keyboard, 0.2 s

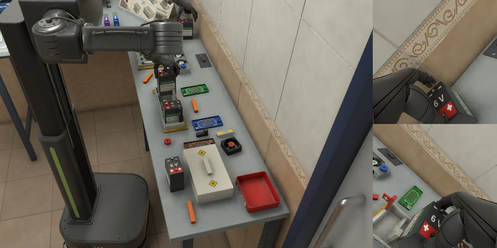R -77 826 1141, 0 100 0, 97 0 24, 64, tips 13 2 105, 20 80 106, 6 79 105, -8 36 47, -18 35 43. L 6 879 1705, 0 100 0, -100 0 -7, 81, tips 13 7 104, 20 -86 105, 5 -86 105, -8 -34 55, -18 -33 50. Base. Camera 1886, 0 69 72, 100 -1 0

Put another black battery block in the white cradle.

R> f30 x15 thumb 1 1 -1 L> f4 w1
